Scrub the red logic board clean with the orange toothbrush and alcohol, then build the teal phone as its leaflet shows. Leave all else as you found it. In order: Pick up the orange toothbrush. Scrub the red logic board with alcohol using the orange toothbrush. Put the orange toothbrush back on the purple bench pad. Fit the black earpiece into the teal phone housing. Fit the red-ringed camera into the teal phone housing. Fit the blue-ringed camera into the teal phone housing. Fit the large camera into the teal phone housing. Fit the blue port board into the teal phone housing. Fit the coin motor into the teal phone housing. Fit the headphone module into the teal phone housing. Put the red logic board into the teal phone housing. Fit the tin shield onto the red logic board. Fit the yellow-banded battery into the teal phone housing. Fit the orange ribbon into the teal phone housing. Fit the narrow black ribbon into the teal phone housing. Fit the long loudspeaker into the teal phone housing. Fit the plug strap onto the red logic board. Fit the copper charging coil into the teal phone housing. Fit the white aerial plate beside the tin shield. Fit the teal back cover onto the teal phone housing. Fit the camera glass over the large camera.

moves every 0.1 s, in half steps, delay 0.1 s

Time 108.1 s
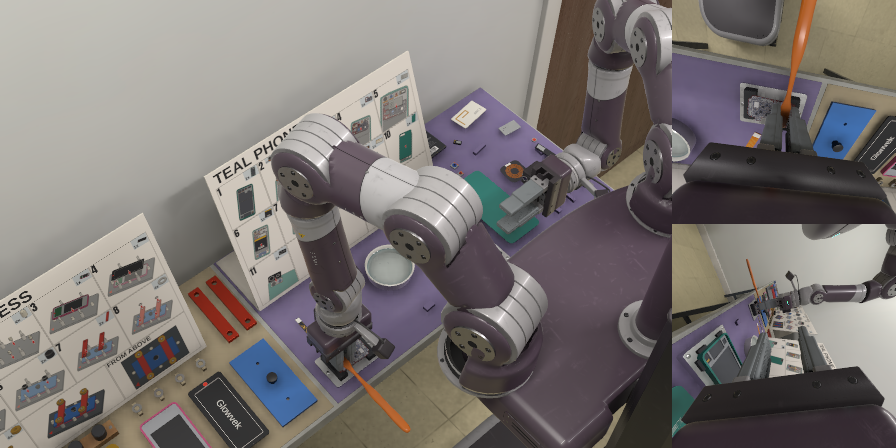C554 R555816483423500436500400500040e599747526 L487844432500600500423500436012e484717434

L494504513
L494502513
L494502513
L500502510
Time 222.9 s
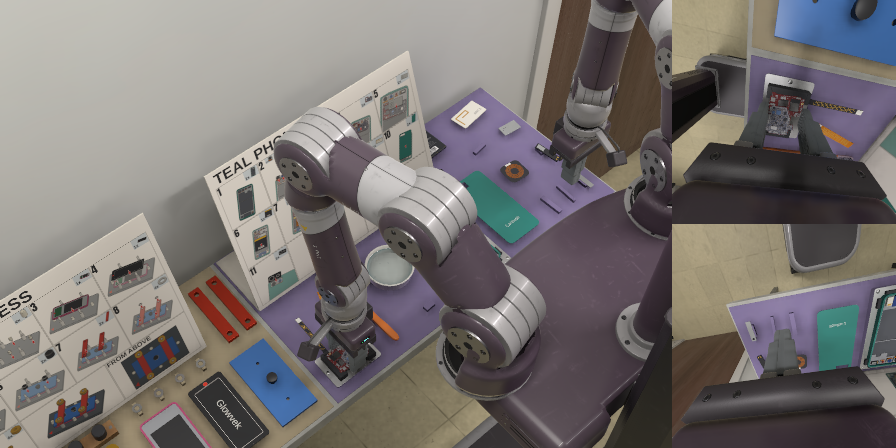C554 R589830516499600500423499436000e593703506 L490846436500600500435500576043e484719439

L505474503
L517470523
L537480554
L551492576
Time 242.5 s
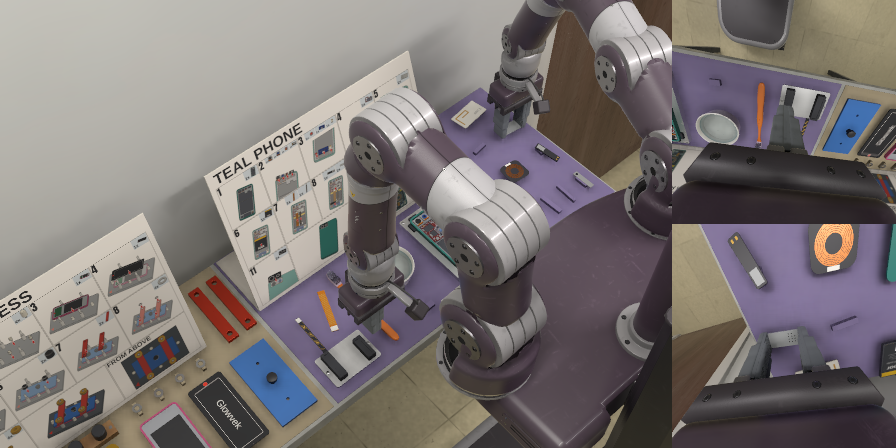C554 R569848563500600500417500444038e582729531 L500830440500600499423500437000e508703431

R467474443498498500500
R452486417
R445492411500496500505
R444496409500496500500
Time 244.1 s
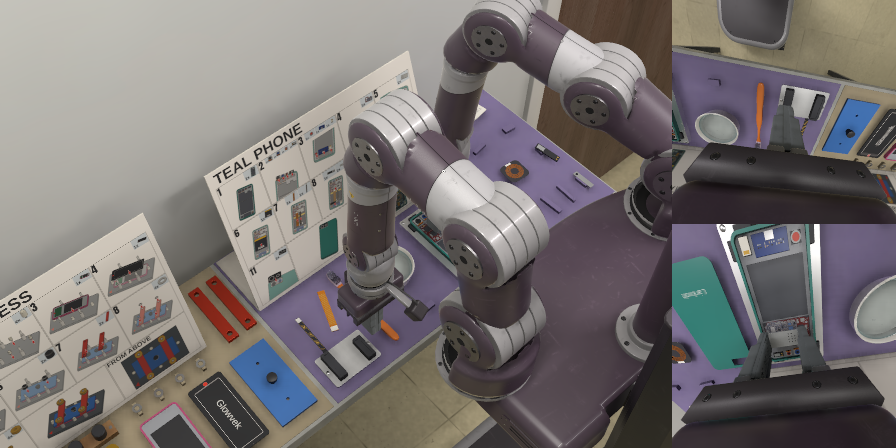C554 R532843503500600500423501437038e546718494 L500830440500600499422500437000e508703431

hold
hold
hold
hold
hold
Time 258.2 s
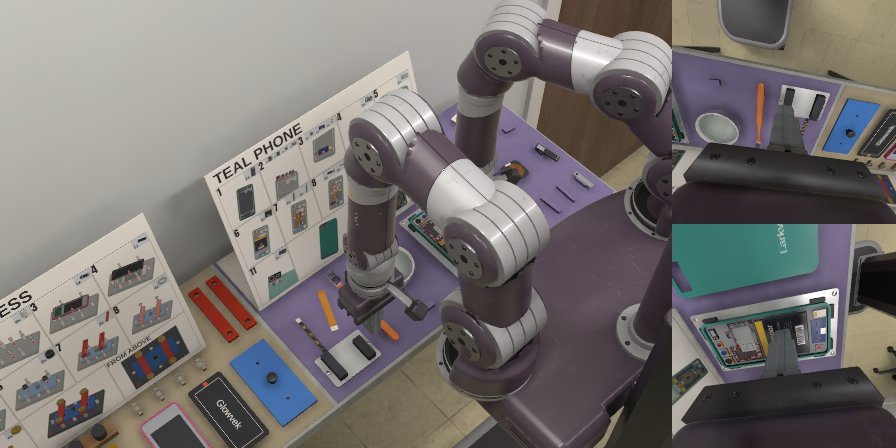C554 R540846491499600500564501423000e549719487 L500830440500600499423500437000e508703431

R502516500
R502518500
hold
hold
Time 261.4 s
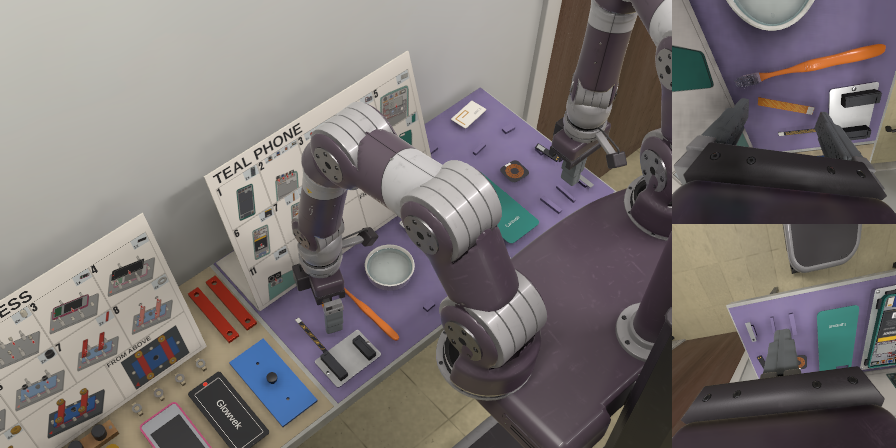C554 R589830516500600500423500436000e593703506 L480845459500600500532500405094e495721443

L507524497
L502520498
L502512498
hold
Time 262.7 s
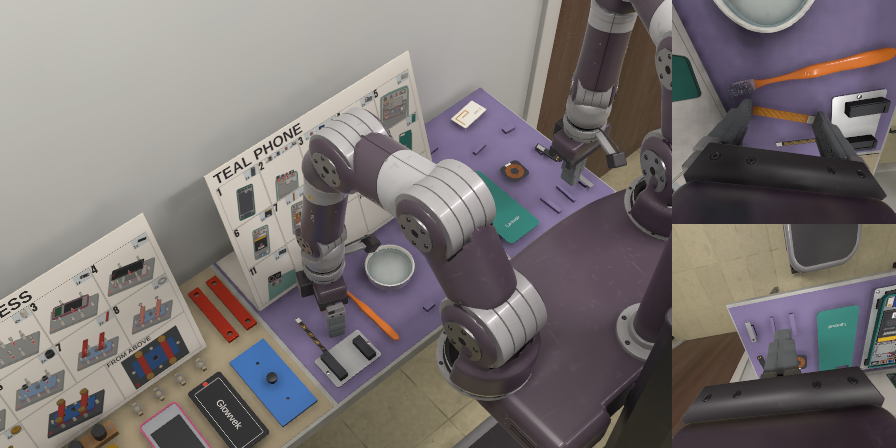C554 R589830516500600500423500436000e593703506 L481850459500600499532499405084e494725445

L500502498502500500496
L500504498502500500500
L500492498
L502470498
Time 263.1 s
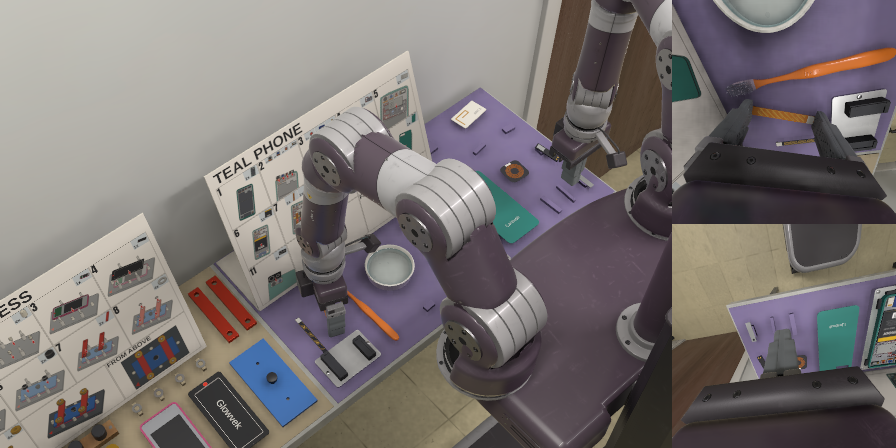C554 R589830516500600500423500436000e593703506 L481850459500600499531499405084e494725445

L511454502500514500500
L527452511500536500500
L544466520500556500500
L556484526498572500500e542488517
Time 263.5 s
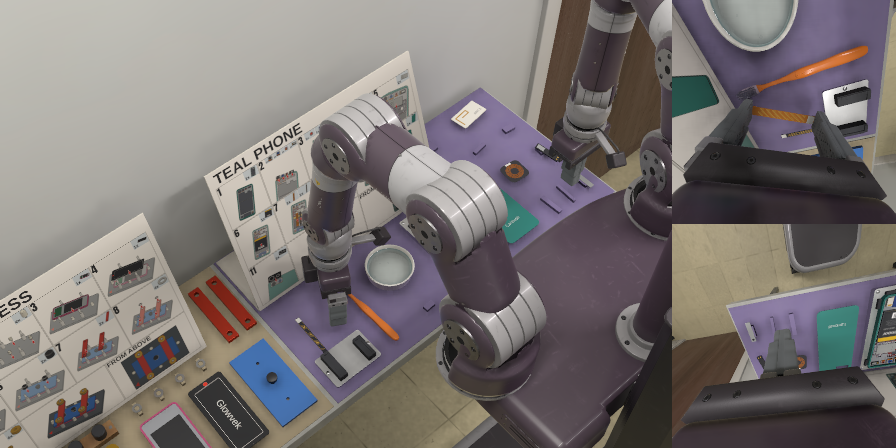C554 R589830516500600500423500436000e593703506 L485841461499600500514501401084e498718444

L562494529498582500500e545498522
L565498531500586498500e543498523
L565496531500586498500e541498523
L564498529500584498500e543500523
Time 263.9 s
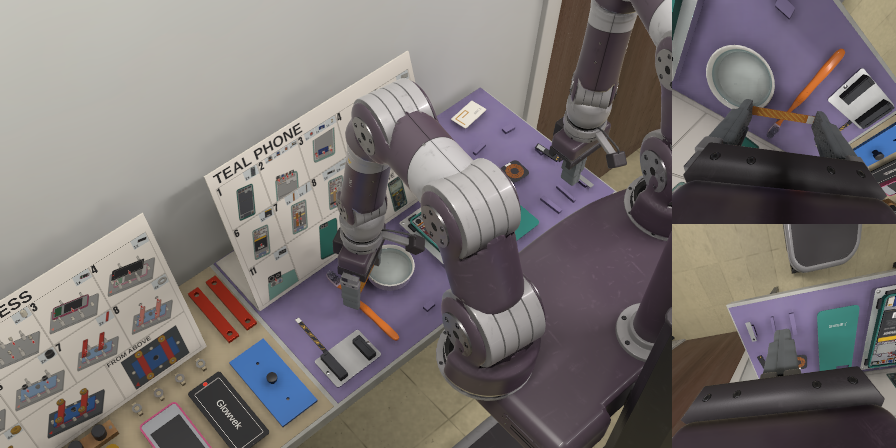C554 R589830516500600500423500436000e593703506 L498840468499600500454499411084e508716448

L564498529500584500500
L564498529500586500500
L565496531500586498500
L565498531500584498500
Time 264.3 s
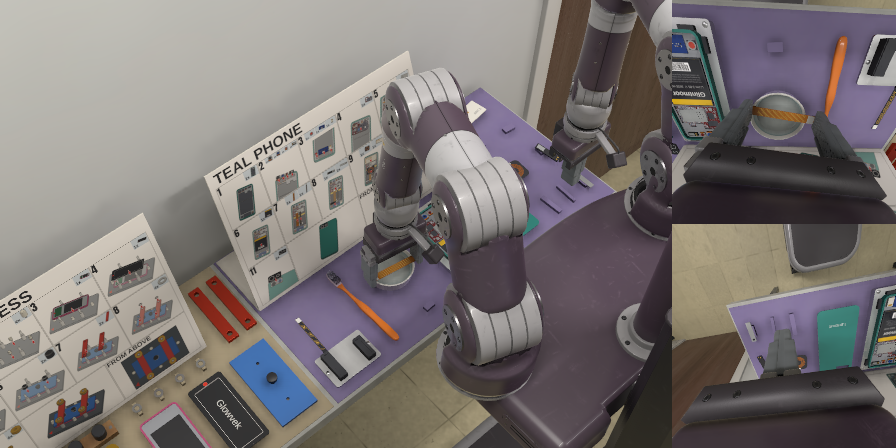C554 R589830516500600500423500436000e593703506 L511840474499600500410499456084e518716453

L565498531500584498500
L563498533502586500500
L563498531502586500500
L563498531500584498500
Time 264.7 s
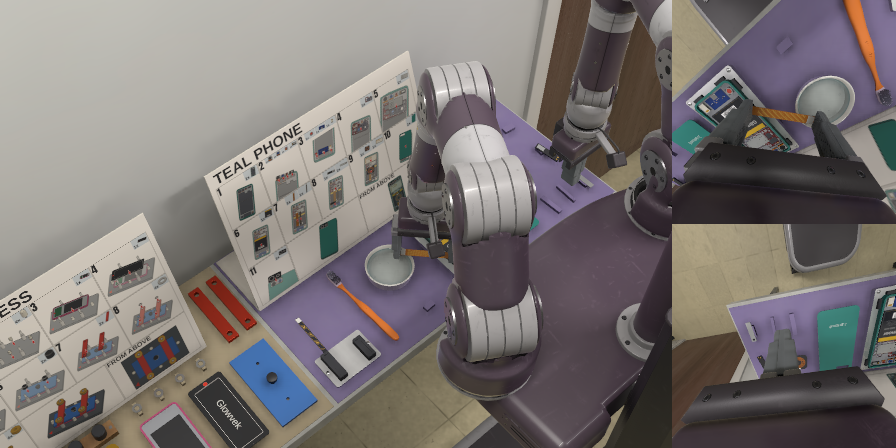C554 R589830516500600500423500436000e593703506 L525840481499600500402499518084e528716457

L563498531500584498500
L558502528500586500500
L545514522502566500500
L527528511502530498500
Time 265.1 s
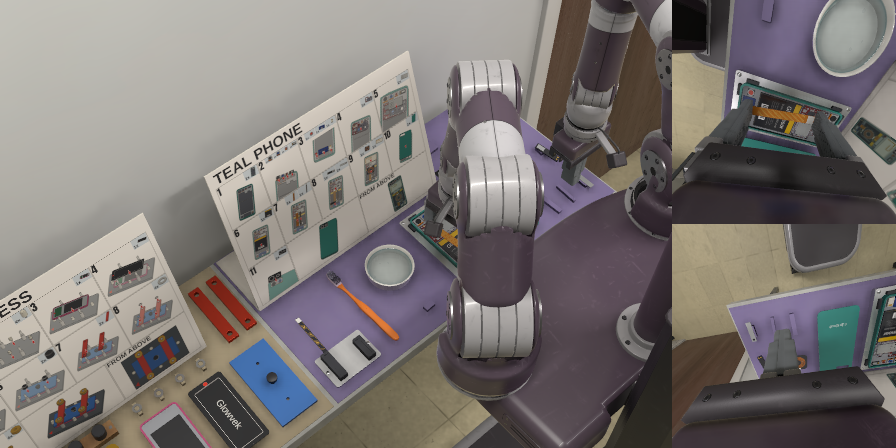C554 R589830516500600500423500436000e593703506 L537840488499600500431500572084e537718460

L511528504
L502514500500502500500
hold
hold
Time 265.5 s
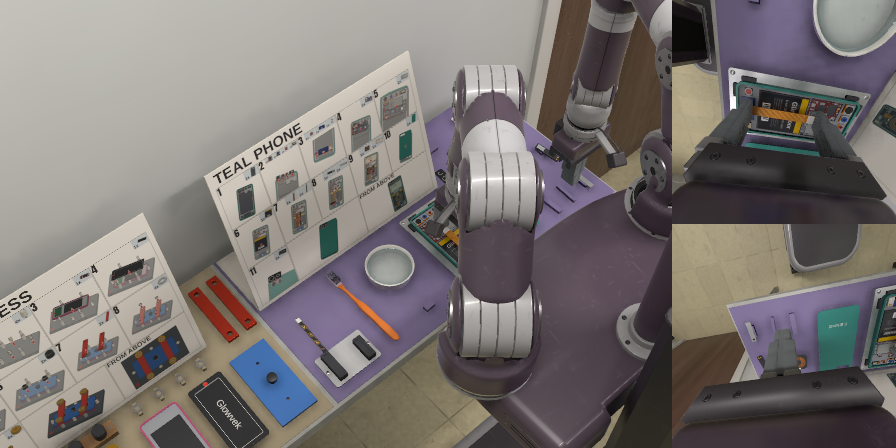C554 R589830516500600500423500436000e593703506 L540845489500600500437500578084e539723462

hold
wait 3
L499498496
hold
hold
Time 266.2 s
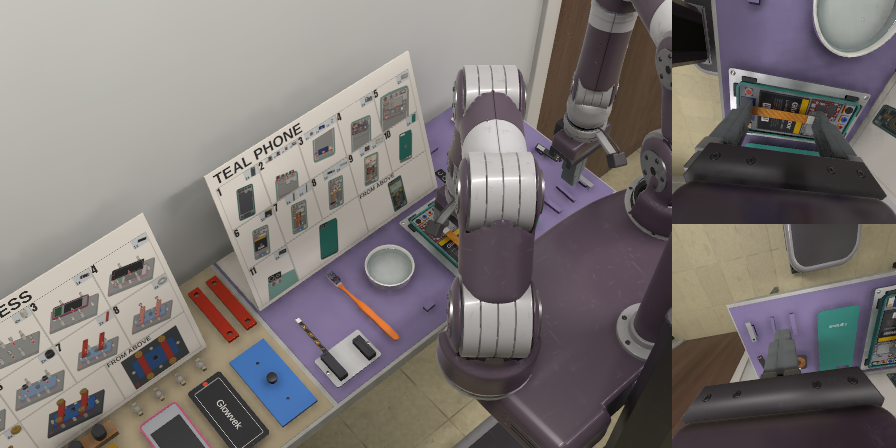C554 R589830516500600500423500436000e593703506 L540845489500600500437500577084e539722462

hold
L499500494
L498502490
L498504490
L501504492
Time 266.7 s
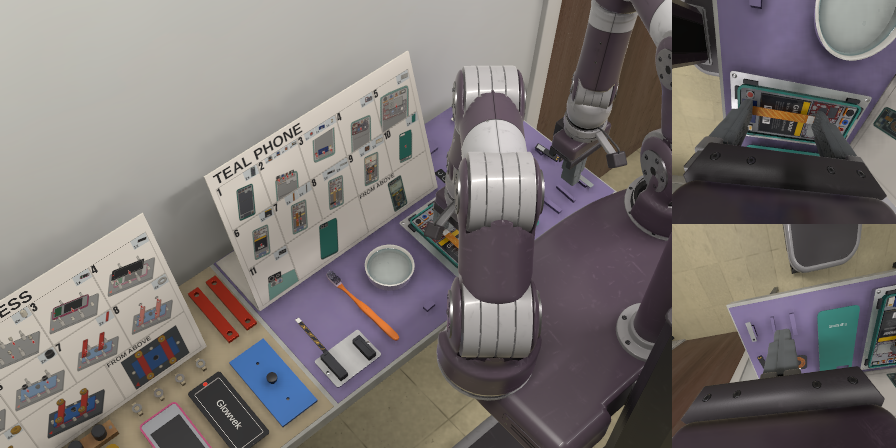C554 R589830516500600500423500436000e593703506 L539845488500600500437500577084e539723462

hold
L500500498
L500500498
L499500496500498500500
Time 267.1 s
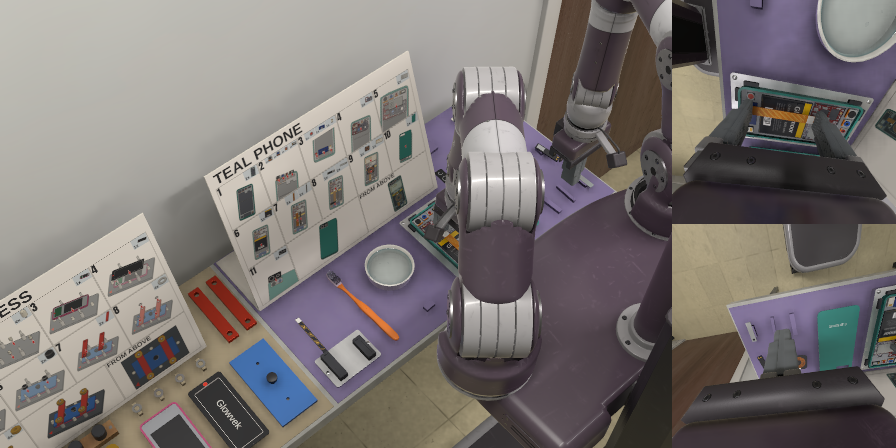C554 R589830516500600500423500436000e593703506 L539846488500600500437500577084e539723462

hold
hold
L499498496500500500510
L499498496500500500505
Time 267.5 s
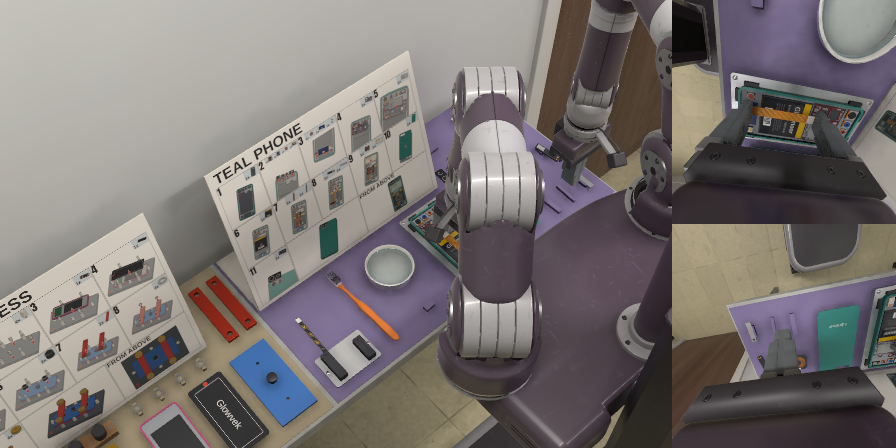C554 R589830516500600500423500436000e593703506 L539846488500600500436500577084e539723462

hold
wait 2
L500494500
L500490498
L502490498
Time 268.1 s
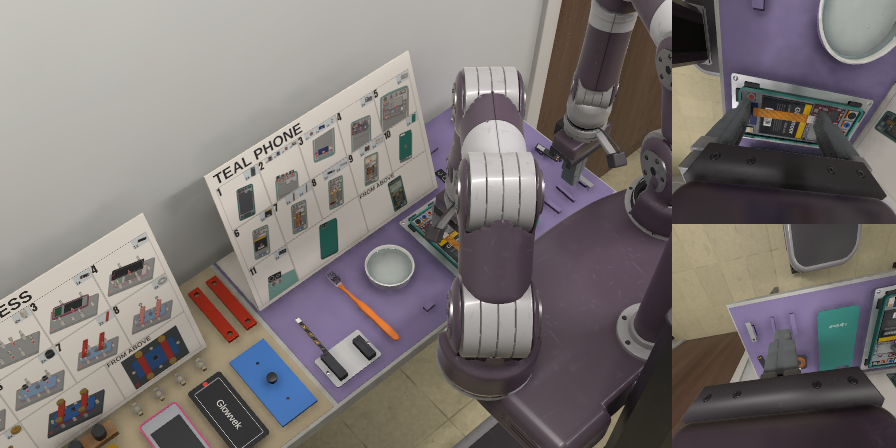C554 R589830516500600500423500436000e593703506 L539846488500600500436500577089e539723462

L500494498500500500468
L500498500
L500500500500500500460
L500500500500500500468
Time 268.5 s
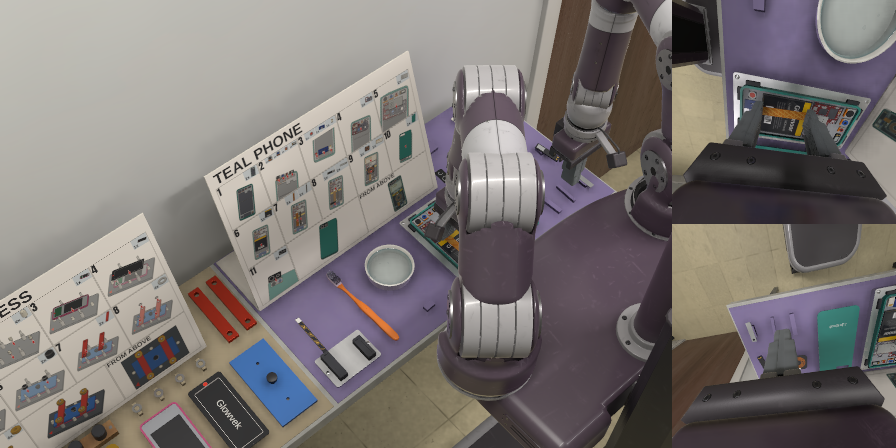C554 R589830516500600500423500436000e593703506 L539845488500600500436500577057e539722462

L500498498502500500471
L500498498
L502500498
L502504498
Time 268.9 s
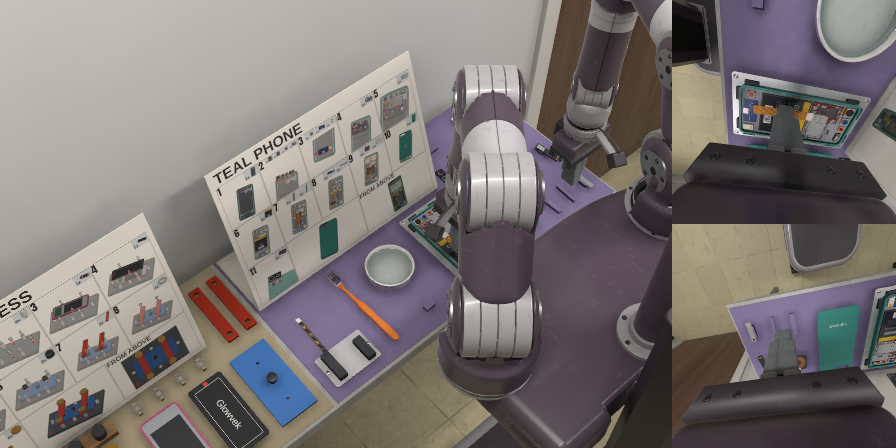C554 R589830516500600500423500436000e593703506 L539845488500600500436500577000e539722462

L500508498
hold
hold
hold
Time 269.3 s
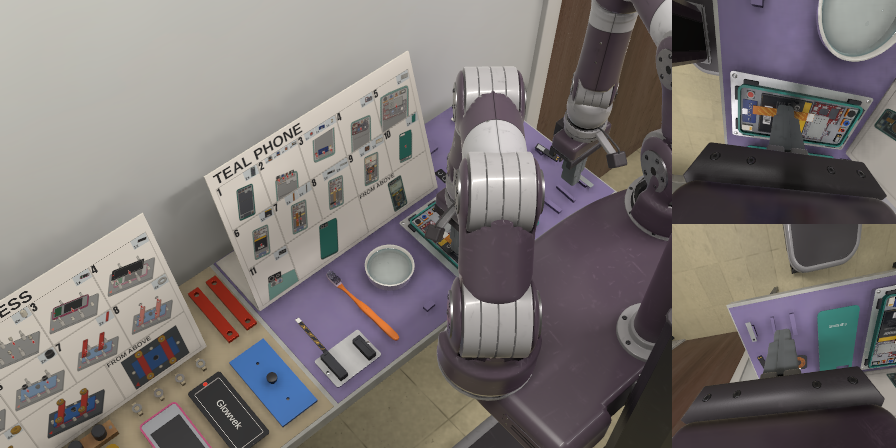C554 R589830516499600500423500436000e593703506 L540846488500600500436500577000e539723462

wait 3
L499502496500502500500
L499502496500504500500
L499502496500504500500
L499502496500504500500
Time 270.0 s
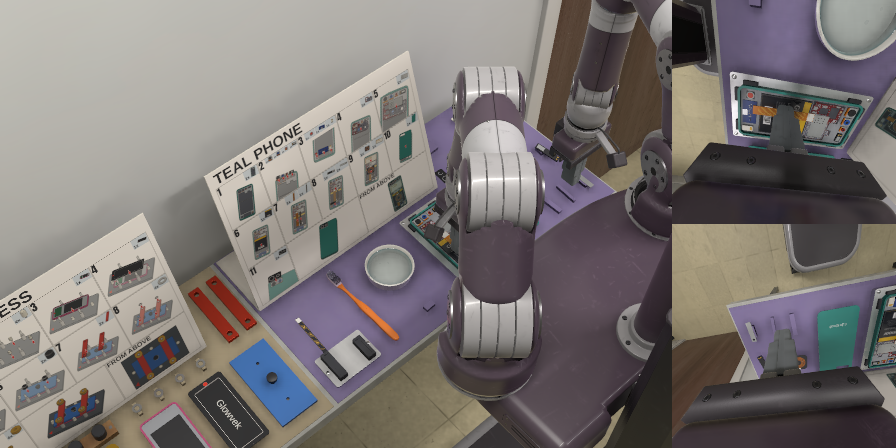C554 R589830516499600500423500436000e593703506 L540846488500600500437500578000e539723462

hold
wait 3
L499506496
L499510496
L499514496
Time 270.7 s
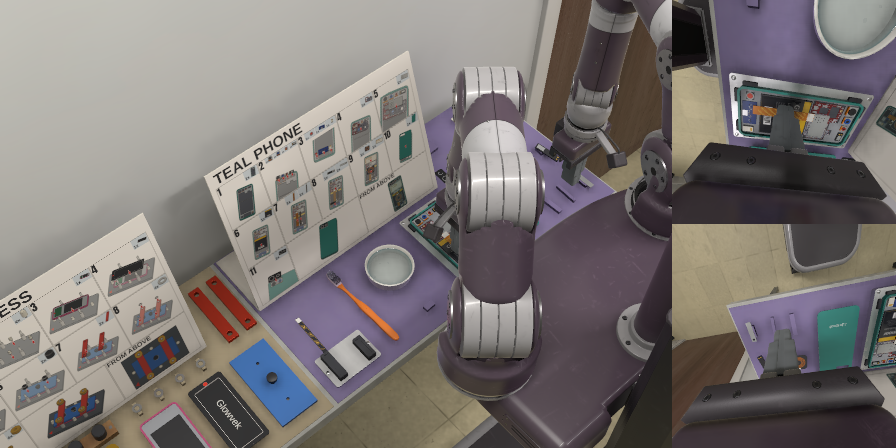C554 R589830516499600500423500436000e593703506 L540846488500600500439500579000e539723462

L499516496
L499516496
hold
hold
L499496496
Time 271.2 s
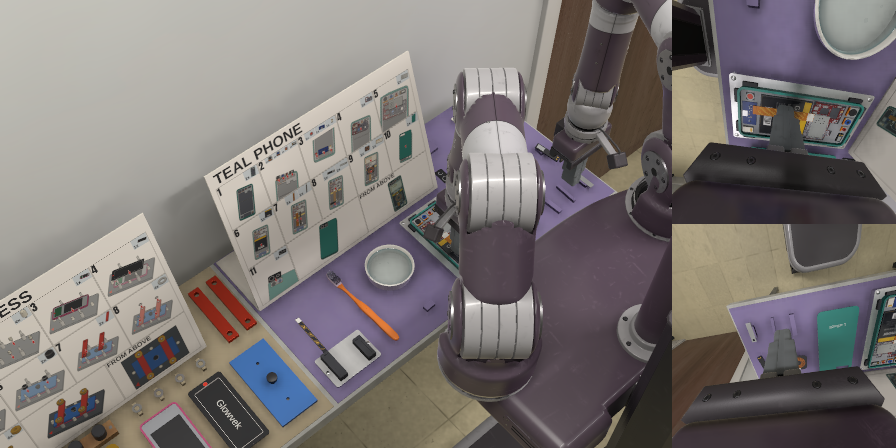C554 R589830515499600500423500436000e593703506 L540846488500600501439499579000e539723462

L495476493498498500510
L468464480500480500508
L440466462502460500512
L421480448500446500500
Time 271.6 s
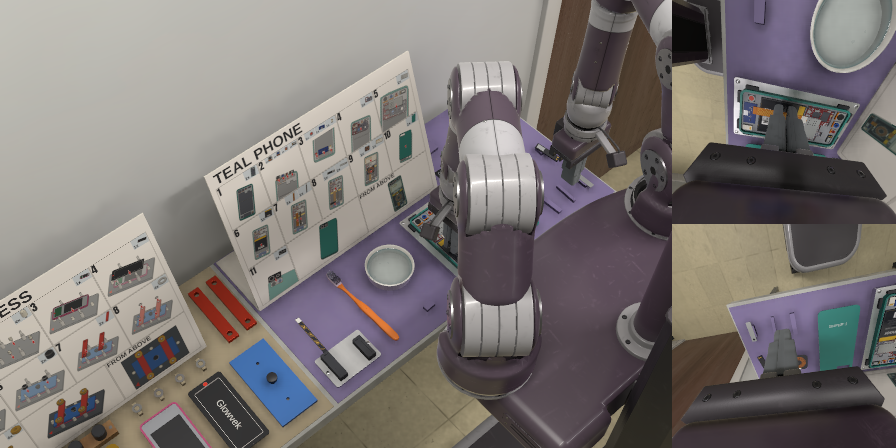C554 R589830516499600500423500436000e593703506 L535841485500600500431500572008e537719460

L412492443500440500506
L410498443500438500500
L410500443498438500507
L408500444498438500500
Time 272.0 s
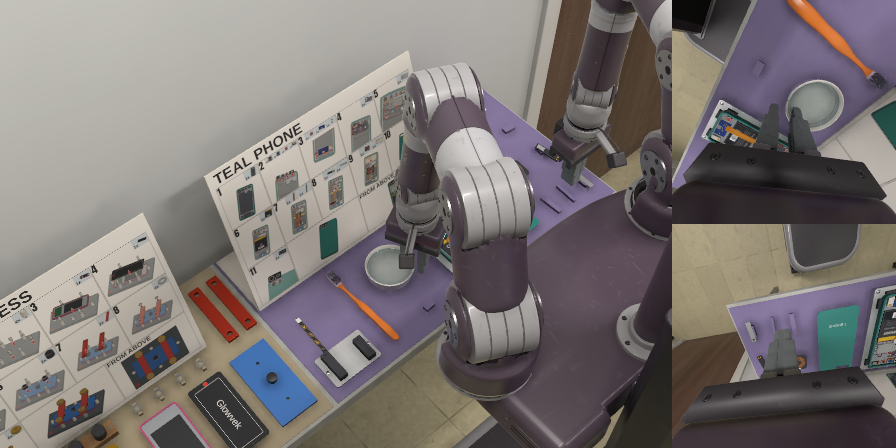C554 R589830516499600500423500436000e593703506 L517839474501600501407500536025e524715455

L410500442498438502506
L410500442500438502500
L410498442500438502506
L408498442498438500500
